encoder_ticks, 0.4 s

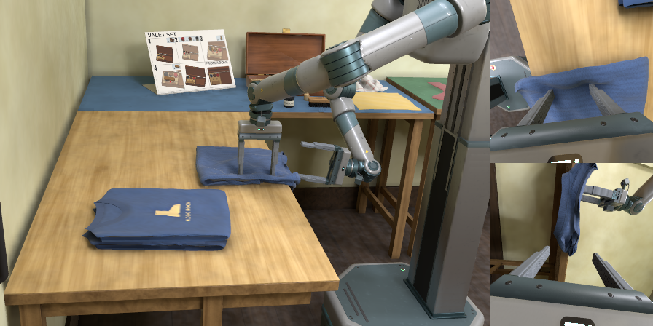R joints 25 15 -122 74 -65 -111 41, 423 -105 -12, 99 -1 15, -15 0 99, 109. L joints 69 19 -105 79 73 -66 -24, 612 87 23, 0 0 -100, 100 0 0, 90. Torso joints 867. Base. Camera 920 1708 710, -15 -92 -37, -99 14 5
2337,2224,657,2888,1305,785,2511,109,2838,2267,857,2947,2881,1296,1772,90,867,0,0,2048

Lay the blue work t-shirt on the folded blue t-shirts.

2314,2208,729,2802,1243,827,2535,106,2838,2267,857,2947,2881,1296,1772,90,867,0,0,2048
